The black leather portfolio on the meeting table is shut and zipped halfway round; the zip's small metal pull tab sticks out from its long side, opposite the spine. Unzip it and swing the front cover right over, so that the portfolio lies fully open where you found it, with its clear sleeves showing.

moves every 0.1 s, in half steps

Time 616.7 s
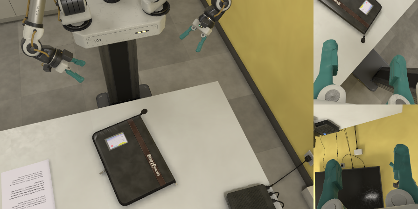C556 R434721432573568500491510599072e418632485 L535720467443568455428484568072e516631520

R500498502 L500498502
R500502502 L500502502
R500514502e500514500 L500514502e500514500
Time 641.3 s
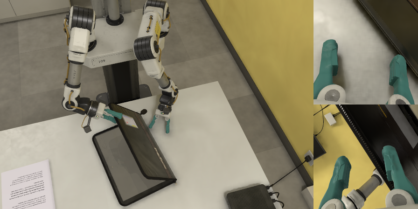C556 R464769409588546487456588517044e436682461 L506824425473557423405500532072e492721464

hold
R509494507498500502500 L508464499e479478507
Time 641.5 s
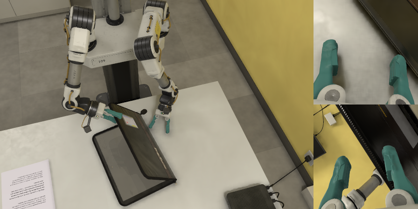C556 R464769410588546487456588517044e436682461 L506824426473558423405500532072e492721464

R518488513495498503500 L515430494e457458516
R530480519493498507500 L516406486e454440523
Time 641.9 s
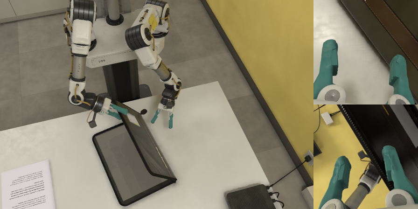C556 R470765413586550486452587512044e437678467 L509806423473558423405500532072e485709468

R552472528491496509500 L510392473e500410538
R554474530490496511500 L506392471
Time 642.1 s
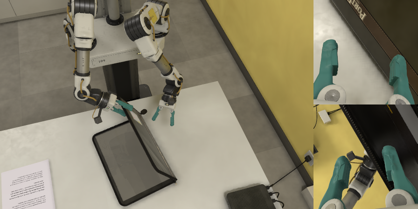C556 R474763415585551486450586509044e437675471 L510798421474558423405500532072e484700471

R554478532490496511500 L505396470
R556482533490496511500 L504398472
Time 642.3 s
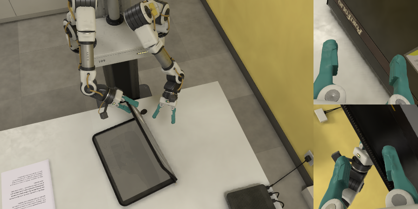C556 R479761418583554486446584505044e437672476 L510787418474558423405500532072e485692476

R558484531488496510500 L504400472
R558486531488496510500 L510406477
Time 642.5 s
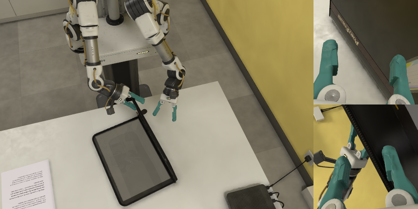C556 R485760421581556485443582501044e437670480 L510777415473558423405500532072e486684482

R556490533491496509500 L516418486
R556494533491496509500 L530450503
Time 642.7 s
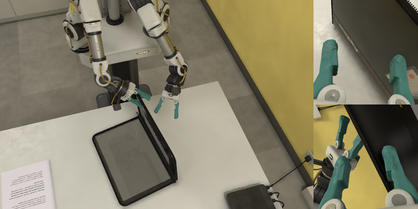C556 R492759425579559484440580497044e437669483 L513767413474558423405500532072e487679487

R556498531490496511500 L544480517
R550500528491496509500 L553502524497504493500
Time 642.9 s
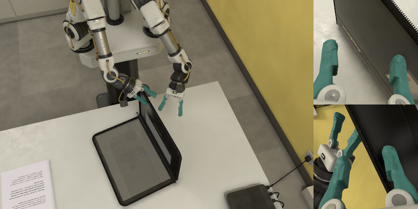C556 R498759427577561483437577493044e438668485 L518767415474558423405500533072e490678488

R539500522493498507500 L557508527496508489500
R511492510498498502500 L557512527494510487500
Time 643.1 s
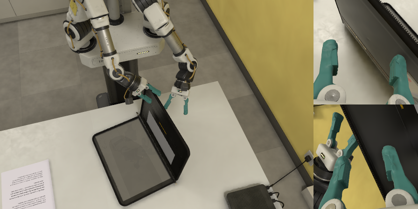C556 R502759429576563482435576491044e439668486 L524768417474557422407505536072e492679486

R483482495 L555516527494512485500
R454478481501500496500 L553518524494512485500
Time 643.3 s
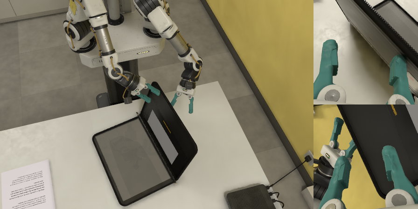C556 R499757428576562482436576491044e438668487 L529770420473557422409511539072e494681483

R438478470503500494500 L551522524496510485500
R425482464503500494500 L549526524496510485500
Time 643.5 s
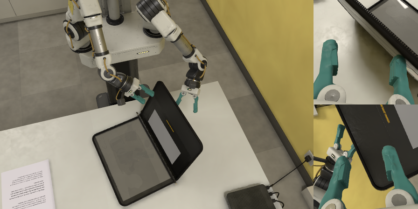C556 R494755426577561482437577492044e435667486 L533771422473557422410515542072e497684480

R417484461503500494500 L547528521494510485500
R413488458503500494500e493506479 L545532521494510485500
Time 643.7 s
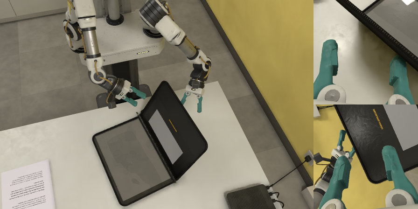C556 R484753421579559483439579493044e433667485 L539775424473557422414521546072e499687477

R413490458e498508473 L543534521494510485500
R417494461503498496500e501510470 L541538520496510485500
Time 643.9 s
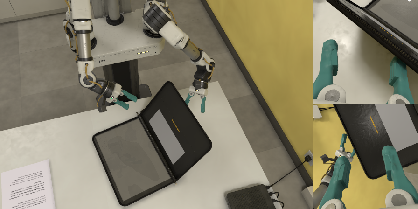C556 R476752417579558483440580493044e433668483 L544779426473557422417527548072e503691474

R424496466 L539540520496510485500
R441500475500500498500 L534542517496510487500
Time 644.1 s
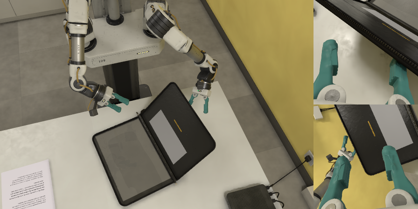C556 R470752414580558484441580493044e432669480 L547782427473558423419530550072e506696471

R458498482 L532544517494510487500
R477498490 L532548517494510485500e526556478
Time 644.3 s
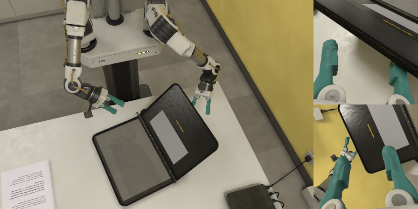C556 R465752411580557484441581493044e432669478 L551788429473557422423536553072e509700469

L530550517494510485500e505580470
L526550514494510485500e481606467
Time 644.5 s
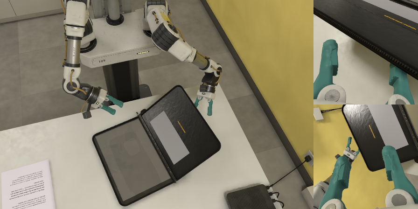C556 R465752411580558484441580493044e432670477 L554793431473557422427541555072e511708466

L523552512494510485500e472620471
L519554509494510485500e472620482
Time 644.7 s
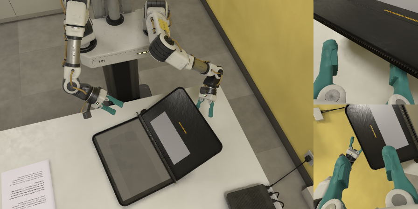C556 R465752411580558484441580494044e432670478 L557799432473557423432545557072e508720463

L515556508494510485500e477616494
L511558508494510485500e483604504
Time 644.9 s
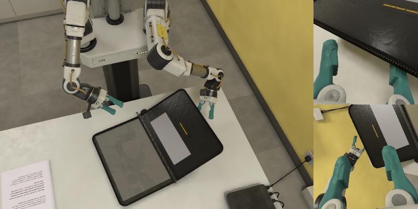C556 R465752411580558484441580494044e432669477 L558805433473557423436549559072e506731462

L507560507494510485500e484600512
L503560505494510485500e481600519
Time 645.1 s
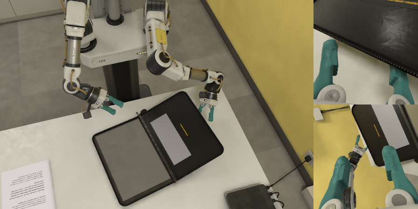C556 R465752411580558484441580494044e432670477 L559811433472557423441554561072e505741463

R498498502 L500556502494508485500e482588524
L500540502e485562520
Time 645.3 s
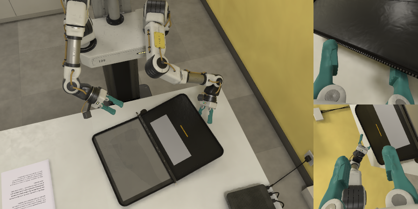C556 R465752411580558484441580494044e432669477 L559817433473557423446557562072e503751466

L500520500499500496500e492534513
L500506500
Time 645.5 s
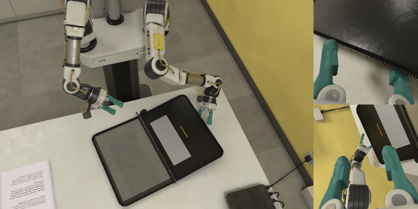C556 R465752411580558484441580494044e432670477 L560818434473557423446558562072e502755467

hold
hold
hold
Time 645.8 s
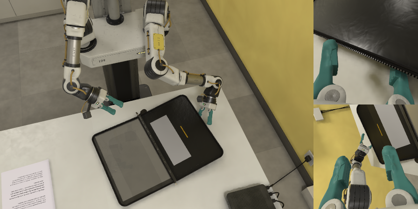C556 R465752411580558484441580494044e432669477 L560819433474557423446558561072e502755467

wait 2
R498498502
hold
R496498501
hold
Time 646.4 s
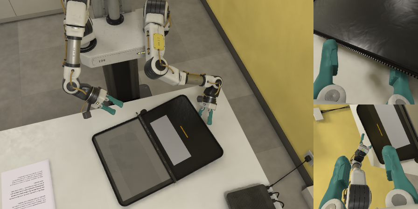C556 R464752411580558484441580494044e432669477 L560819433474557423446558561072e502755467

hold
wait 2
L505498505
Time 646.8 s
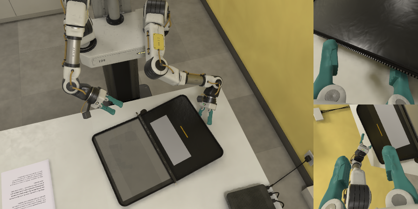C556 R464752411580558484441580494044e432669477 L560819433474557423446558561072e502755467

L513498508e509516505
L519498511e511524510
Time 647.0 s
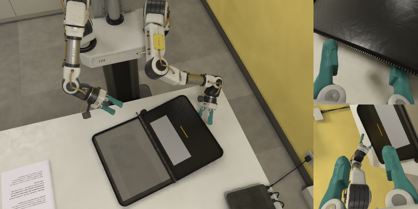C556 R464752411580557484441580494044e432670477 L561819434474557423446558561072e503756468

L520496513e511522510
L522496513e515520510
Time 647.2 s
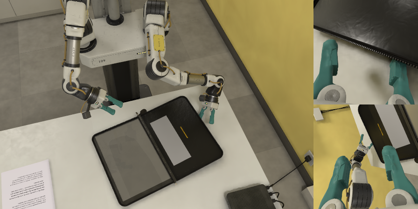C556 R464752411580558484441580494044e432670477 L563819435474558423446558561072e504759469

L526492514e519516509
L534476517e523512508
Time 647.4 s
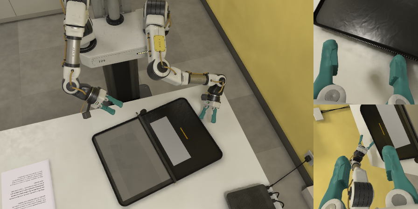C556 R464752411580558484441580494044e432670477 L566818436474558423446558561072e506760470

L541454522e528504504
L539428522
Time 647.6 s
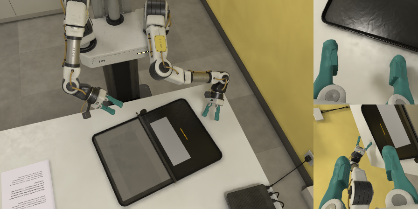C556 R464752411580558484441580494044e432670477 L570814438474558423446558561072e508761470

L532408517
L523404512
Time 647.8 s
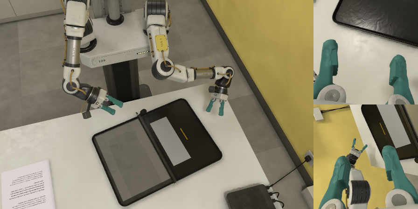C556 R464752411580558484441580494044e432670477 L572808440474558423446558561072e510759469

L515418510
L507450505
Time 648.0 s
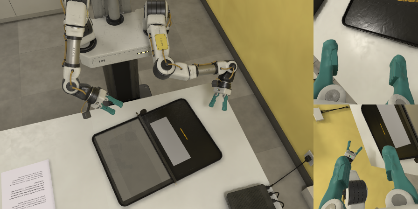C556 R464752411580557484441580494044e432670477 L575797441474558423446558561072e511756468

hold
hold
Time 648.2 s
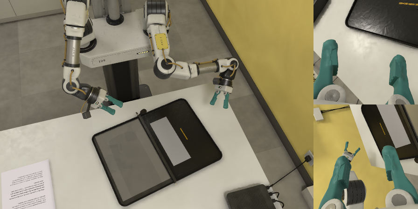C556 R464752411580557484441580494044e432670477 L575795441474558423446558561072e512755468

hold
hold
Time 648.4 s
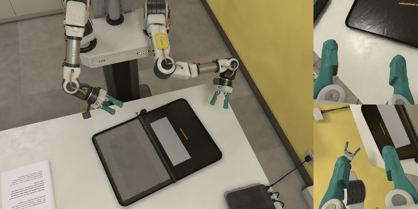C556 R464752411580558484441580494044e432670477 L575795441474558423446558561072e512755468

hold
hold
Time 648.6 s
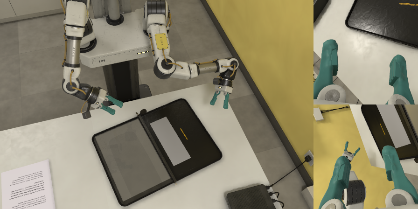C556 R464752411580558484441580494044e432670477 L575795441474558423446558561072e512755468

hold
hold
